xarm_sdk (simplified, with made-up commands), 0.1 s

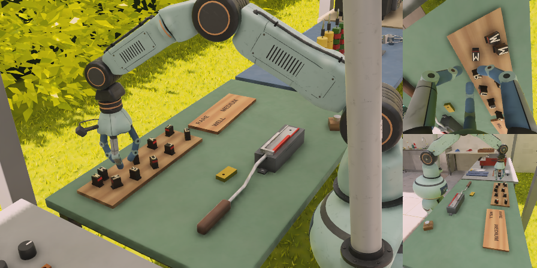R 580 141 100, -5 1 -100, 58 -82 -3, 33, tips 0 -25 147, 21 12 147, -21 12 147. Base. Camera -230 879 745, 52 -71 -48, -82 -56 -5
arm.set_servo_cartesian([579.8, 141.4, 99.7, -178.1, 2.1, 35.3])
arm.set_gripper_position(198)
arm.move_thumb(0.0, -24.6, 146.8)
arm.move_index(21.2, 12.2, 146.8)
arm.move_middle(-21.3, 12.2, 146.8)
base.move(0.0, 0.0, 0.0)

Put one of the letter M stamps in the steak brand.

arm.set_servo_cartesian([586.8, 158.7, 89.5, -180.0, 0.8, 35.2])
arm.set_gripper_position(200)
arm.move_thumb(0.0, -24.8, 147.0)
arm.move_index(21.5, 12.3, 146.9)
arm.move_middle(-21.5, 12.3, 146.9)
base.move(0.0, -0.1, 0.0)
